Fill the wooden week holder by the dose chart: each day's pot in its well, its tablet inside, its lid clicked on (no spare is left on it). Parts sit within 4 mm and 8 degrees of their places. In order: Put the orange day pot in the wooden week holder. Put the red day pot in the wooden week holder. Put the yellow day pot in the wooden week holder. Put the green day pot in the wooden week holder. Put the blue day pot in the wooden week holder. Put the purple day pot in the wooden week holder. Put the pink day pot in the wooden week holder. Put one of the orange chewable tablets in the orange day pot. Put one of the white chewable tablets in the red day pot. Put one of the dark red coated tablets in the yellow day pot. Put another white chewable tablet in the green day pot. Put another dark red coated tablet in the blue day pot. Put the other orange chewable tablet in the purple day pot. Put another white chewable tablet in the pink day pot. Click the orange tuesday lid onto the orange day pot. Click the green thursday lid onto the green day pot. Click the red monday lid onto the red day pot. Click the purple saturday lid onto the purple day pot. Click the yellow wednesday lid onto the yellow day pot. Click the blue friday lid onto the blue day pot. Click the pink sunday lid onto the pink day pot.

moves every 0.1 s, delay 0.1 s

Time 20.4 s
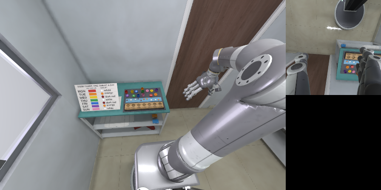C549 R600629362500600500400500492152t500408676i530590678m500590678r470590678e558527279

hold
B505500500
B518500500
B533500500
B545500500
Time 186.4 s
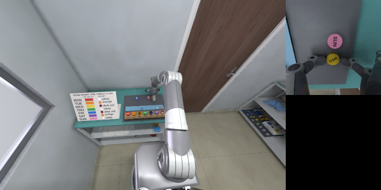C549 R532726435500600505495495600035t500469658i530625657m500527660r470624657e542593357

Rt500500501m500499500
Rt500501499i500498502m500495498r500498502
R501501500500499500500i500495504r500495504
Rt500503498i500493506m500494498r500494505
Ri500493505r500494505
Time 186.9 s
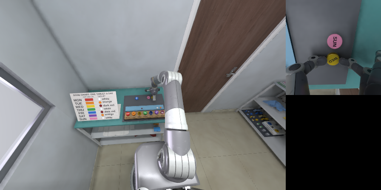C549 R532726435500600505494495600032t500470658i530623658m500525660r470623659e542593357

R500499499t500504499i500494505m500493498r500494505
R500495499t500505499i500494504r500494504
R499489498t500506498i500495504m500491497r500495504
R495480492i500495503m500490496r500495503
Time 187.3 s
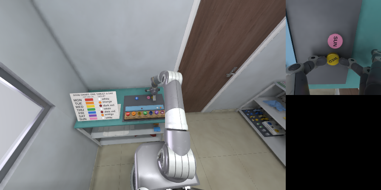C549 R532725435500600505494495600032t500470658i530615665m500525660r470615665e542592357

R490474485e500471489
R483473476t500507497i500496502m500488495r500496502
R478476467t500508497i500497502r500497502
R474484461i500497502m500487494r500496502
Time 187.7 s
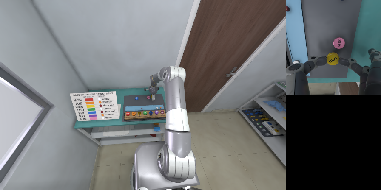C549 R528715428500600506494494600032t500470658i530610668m500525660r470610668e541580352

R473493458t500509496i500496503m500486494r500496502
R473498457m500485493r500496502
R473500458t500510496i500496502r500497502
R472500457i500496502m500484493r500497502
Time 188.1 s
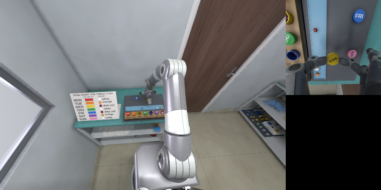C549 R516711410500600506494494600031t500470658i530606671m500525660r470605670e534566345

R472500457t500511495i500496502m500483492r500497502
R473500458i500497502m500482492r500497502
R474500459t500512495i500497502m500481491r500496502
R476500462t500512494i500497502r500496502
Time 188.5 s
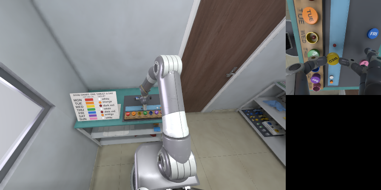C549 R503711391500600506494494600031t500470658i530601673m500525660r470602673e525559338

R479500467t500513494i500496502m500480490r500496502
R485500477
R491500486i500497501r500497502
R496500494
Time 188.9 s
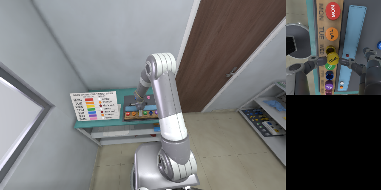C549 R494711377500600505494495600031t500470658i530598675m500525660r470598675e517554333

hold
hold
Ri500499501r500499500
hold
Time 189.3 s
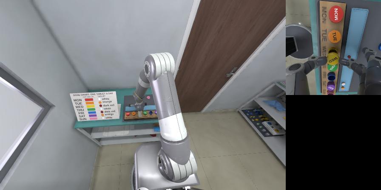C549 R493711376500600505494495600031t500470658i530596676m500525660r470596676e516554332

hold
R500505500499500508500
R501510500499500515500e544509517
R504510502499501517500e552512517
R503508501499500516500
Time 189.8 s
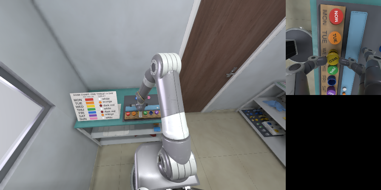C549 R493713376489599504495495600031t500470658i530595677m500525660r470595676e525556336

R501506500499500513500
R500504500
R498502500
R495501500
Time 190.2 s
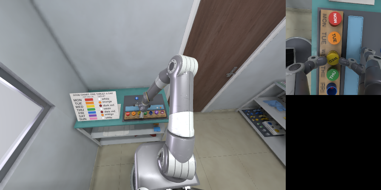C549 R492716376473596503496496600031t500470658i530595677m500525660r470595676e542561340

R496502500501500498500
R498503500501500494500
R498504499500500490500
R498506499501500487500
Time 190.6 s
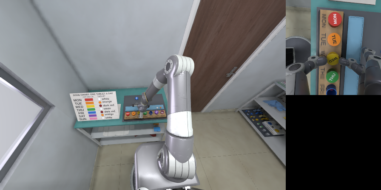C549 R491716376476597504496495600031t500470658i530595677m500525660r470595676e536561340

R499507500501500486500
R500509500501500487500
R500511500501500490500e461507495
R501510500
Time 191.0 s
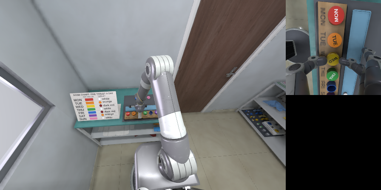C549 R491718376494600505495495600032t500470658i530595677m500526660r470595676e515559337

R501509500500500498500
hold
hold
R502507500500500499500t500507498m500489496
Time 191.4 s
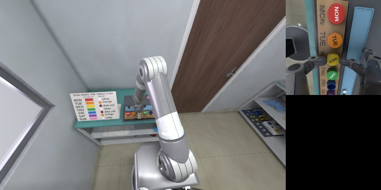C549 R491718376499600505495495600032t500470657i530595677m500526659r470595676e510560336

R502505500t500500501m500499500
Rt500498500m500501500
R501504500t500497500m500503500
Rt500495500m500504501
